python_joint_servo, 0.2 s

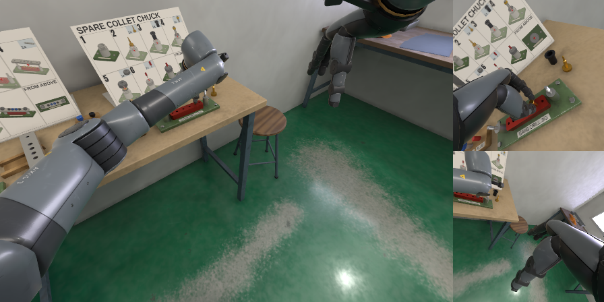R joints 71 71 -27 110 -104 102 -133, 498 -160 270, 0 0 -100, 100 0 0, 96, tips 17 -13 122, 29 106 123, 6 107 125, -18 107 121. L joints 71 28 -51 59 33 -91 78, 762 170 63, -2 -2 -100, -75 -66 3, 1, tips 16 -33 124, 24 -57 125, 6 -45 65, -13 -42 58. Torso joints 550. Base. Camera 130 5 455, 69 5 -73, 7 -100 0
right.servo_j([1.241, 1.245, -0.464, 1.915, -1.810, 1.775, -2.318])
right.gripper.move(0.096)
right.move_thumb(0.017, -0.013, 0.122)
right.move_index(0.029, 0.106, 0.123)
right.move_middle(0.006, 0.107, 0.125)
right.move_ring(-0.018, 0.107, 0.121)
left.servo_j([1.240, 0.482, -0.893, 1.036, 0.579, -1.585, 1.370])
left.gripper.move(0.001)
left.move_thumb(0.016, -0.033, 0.124)
left.move_index(0.024, -0.057, 0.125)
left.move_middle(0.006, -0.045, 0.065)
left.move_ring(-0.013, -0.042, 0.058)
torso.move(0.550)
base.move(0.000, 0.000, 0.000)

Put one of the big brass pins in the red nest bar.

left.servo_j([1.224, 0.477, -0.898, 1.033, 0.570, -1.571, 1.378])
left.gripper.move(0.000)
left.move_thumb(0.017, -0.035, 0.124)
left.move_index(0.024, -0.055, 0.125)
